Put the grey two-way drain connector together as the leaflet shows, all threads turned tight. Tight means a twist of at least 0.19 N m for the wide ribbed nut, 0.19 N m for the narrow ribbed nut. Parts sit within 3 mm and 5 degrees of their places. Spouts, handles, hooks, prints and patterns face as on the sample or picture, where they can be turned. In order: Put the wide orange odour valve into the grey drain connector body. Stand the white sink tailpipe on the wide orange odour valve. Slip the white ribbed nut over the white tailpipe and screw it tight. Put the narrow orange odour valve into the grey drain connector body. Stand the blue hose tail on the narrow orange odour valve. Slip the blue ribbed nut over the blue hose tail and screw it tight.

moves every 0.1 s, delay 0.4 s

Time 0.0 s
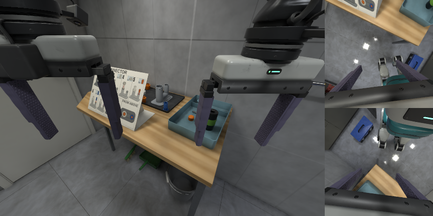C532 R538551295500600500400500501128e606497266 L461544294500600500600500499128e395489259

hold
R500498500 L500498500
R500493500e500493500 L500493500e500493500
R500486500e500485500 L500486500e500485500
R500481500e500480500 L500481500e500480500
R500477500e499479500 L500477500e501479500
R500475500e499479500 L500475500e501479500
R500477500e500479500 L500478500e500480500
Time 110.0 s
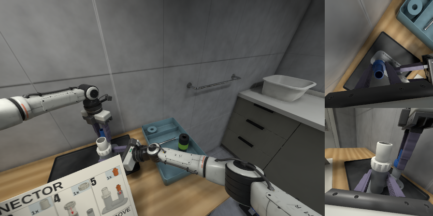C532 R431623339406531517518500598051e554580288 L425616360500600500586500449045e401538290

L500500500500551500500e500500500
L500500500500551500500
L500500500499552500500
L500500500500552500500
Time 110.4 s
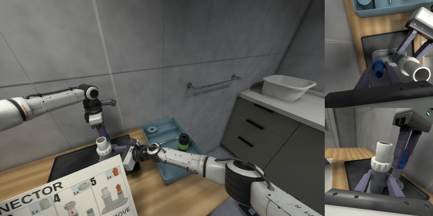C532 R431624339406531517518500598051e554580288 L425617360500600500525500403045e401539290

L500500499500550500500e499499499
L500500499499534500500
L501500499499515500500
hold
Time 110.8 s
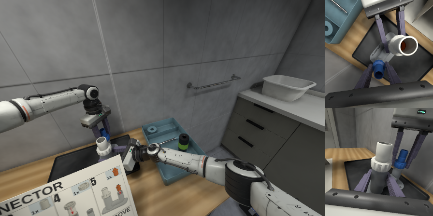C532 R430624339406531517518500598051e553580288 L425617360500600500449500414045e401540289

hold
hold
R500500500500499500527 L500500500500501500517
hold
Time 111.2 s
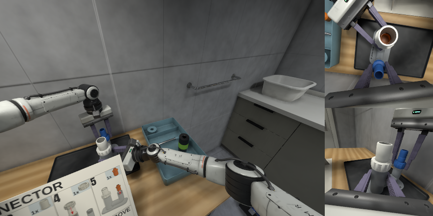C532 R430624339407531517518500598051e554580288 L425617360500600500426500433045e401539290

hold
hold
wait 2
R500499499
R504498499 L500495500
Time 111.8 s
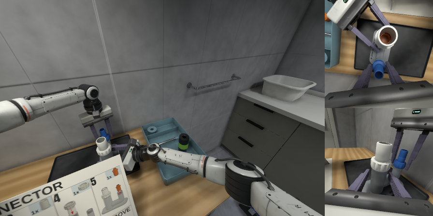C532 R431624339406531517518500598078e554580288 L425617360500600500426500433062e401539290

R509497499 L500488500
R518494497 L500476500
R526491495 L500464500
R531490495 L500455500
R532490495 L500451500e503477498
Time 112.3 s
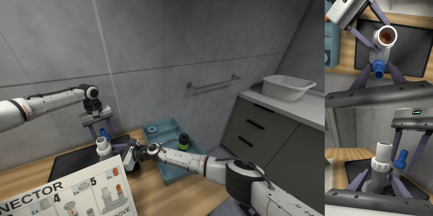C532 R432623339406531517518500598078e556580289 L425615360500600500426500433062e401538289

R531490495 L501452500e506476499
R530489495 L501456500e508479500
R523492495 L500468500
R515495497 L500480500
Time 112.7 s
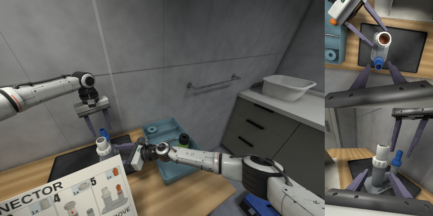C532 R443619337406531517518500598078e571576290 L425598360500600500426500433062e401530289

R507498498 L499491500
hold
L500500500
hold
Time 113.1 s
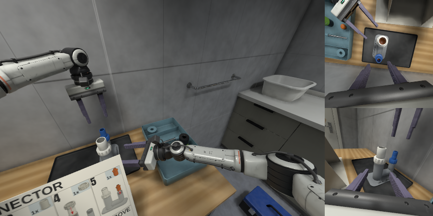C532 R455615335406531517518500598078e582573289 L425582360500600500426500433062e404523289

hold
hold
hold
hold
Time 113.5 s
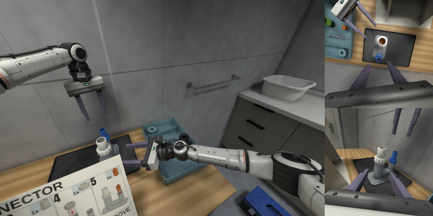C532 R456615334406531517518500598078e583573289 L425580360500600500426500433062e404523289

hold
hold
hold
hold
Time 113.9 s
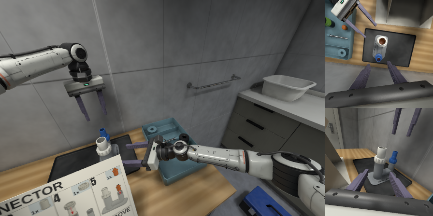C532 R456615334406531517518500598078e583573289 L425580360500600500426500433062e404523289

hold
hold
hold
hold
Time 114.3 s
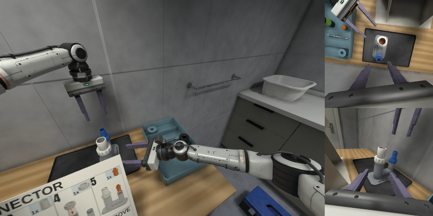C532 R456615334406531517518500598078e583573289 L425580360500600500426500433062e404523289

done
